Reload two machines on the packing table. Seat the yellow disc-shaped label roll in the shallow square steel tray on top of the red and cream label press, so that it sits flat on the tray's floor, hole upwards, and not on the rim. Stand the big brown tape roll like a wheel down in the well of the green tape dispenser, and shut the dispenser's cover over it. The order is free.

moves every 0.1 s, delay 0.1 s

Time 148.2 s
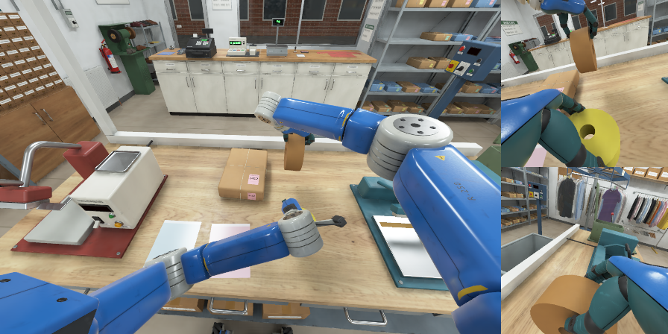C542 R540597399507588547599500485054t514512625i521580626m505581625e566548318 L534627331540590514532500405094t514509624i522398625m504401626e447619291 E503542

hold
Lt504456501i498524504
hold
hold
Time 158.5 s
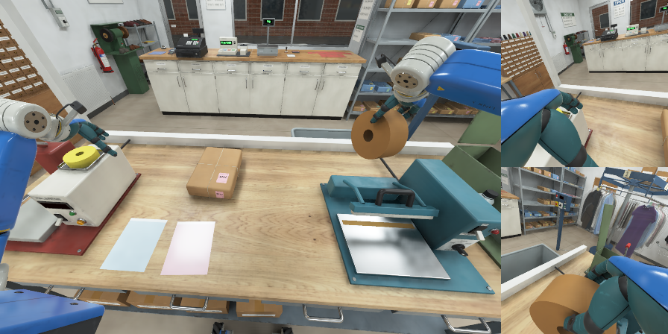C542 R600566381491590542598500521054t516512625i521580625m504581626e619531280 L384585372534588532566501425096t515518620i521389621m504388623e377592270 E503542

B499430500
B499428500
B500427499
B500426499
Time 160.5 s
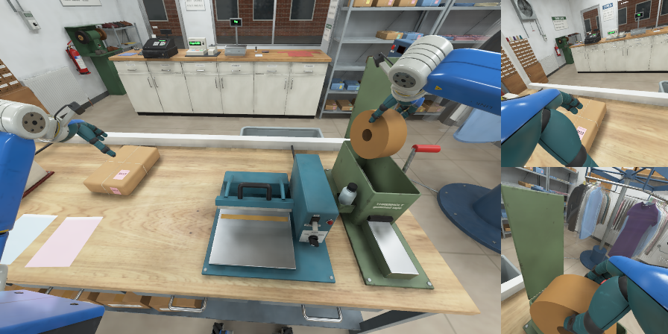C542 R598567381491590542598501521054t516512625i521580625m504581626e615531281 L382584372534589532566502425096t515518620i521389621m504388623e373592270 E503542

hold
hold
R503496497500500500500
hold
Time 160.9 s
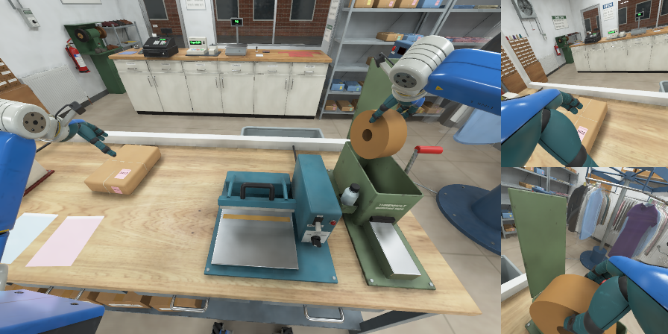C542 R599566381491591542598500521054t516512625i521580625m504581626e618531281 L383585372534588532566501425096t515518620i521389621m504388623e376592270 E503542

R501496497
hold
hold
R506497501500503500500
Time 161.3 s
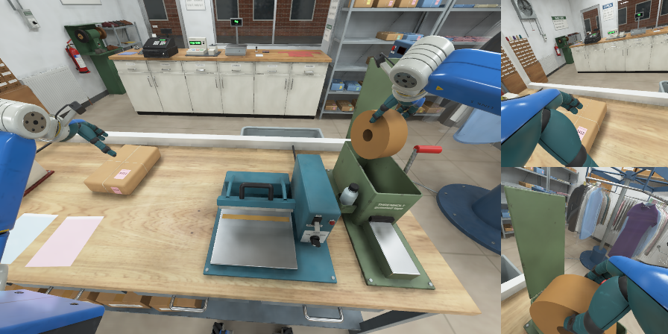C542 R599567381491591541598500521054t516512625i521580625m504581626e617531281 L383585372534588532566501425096t515518620i521389621m504388623e375592270 E503542

R515499505500507500500
R527504511500512500500
R533509516500514500500
R533519516500514499500
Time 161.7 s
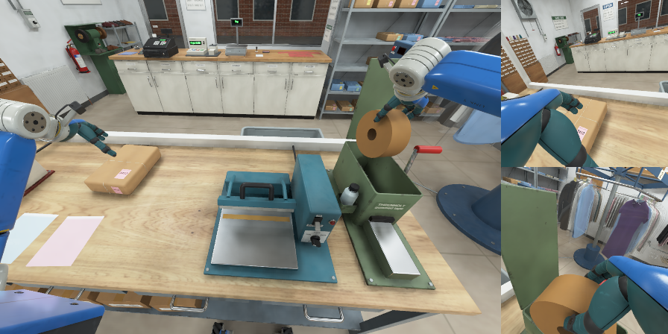C542 R609570386497591542600501507054t516512625i521580625m504581626e615533285 L383585372534588532566501425096t515518620i521389621m504388623e375592270 E503542

R526527513501511499500
R516534508501507499500
R508537503501504500500
R501537500
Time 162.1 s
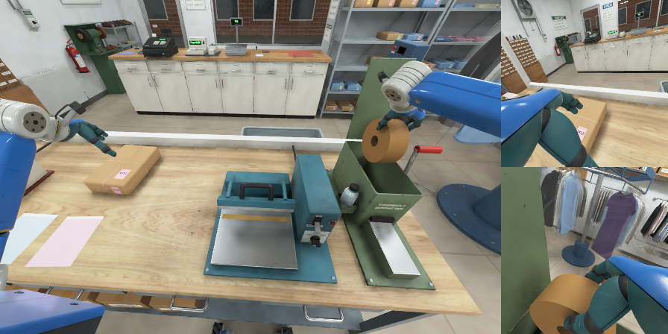C542 R616582390502591542600500496054t516512625i521580625m504581626e613537289 L383585372534588532566501425096t515518620i521389621m504388623e375592270 E503542

R499536499
R499528498
R499519498
R499506498
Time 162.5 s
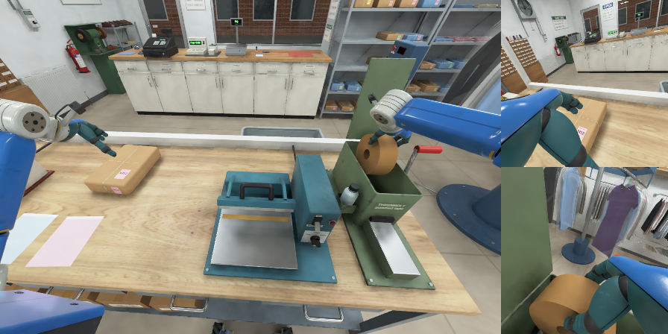C542 R617597391502591542600500495054t516512625i521580625m504581626e613544291 L383585372534588532566501425096t515518620i521389621m504388623e375592270 E503542

hold
R499494497
hold
hold
